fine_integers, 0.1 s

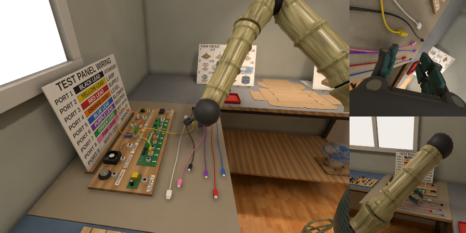R 593 -388 54, 5 -82 -56, 22 -54 81, 53. Camera 600 305 462, 15 -85 -51, -98 -17 0
59350,-38837,5430,21551,2624,-723,5251

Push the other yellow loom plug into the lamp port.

59896,-39273,5893,21340,4630,-2877,7356
